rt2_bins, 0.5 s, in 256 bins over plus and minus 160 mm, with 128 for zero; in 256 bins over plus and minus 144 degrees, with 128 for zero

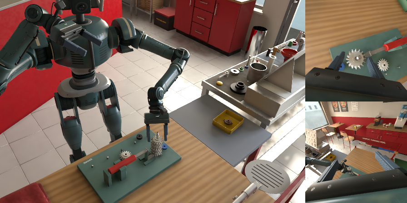R 438 -87 587, 69 62 -37, 70 -70 14, 110. L 537 151 124, 53 -22 -82, -38 -93 0, 67. Base. Camera 1228 -327 977, -67 43 -61, 50 86 5

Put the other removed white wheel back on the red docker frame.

0 128 128 128 128 128 128 0 128 128 155 128 128 128 100 128 128 128
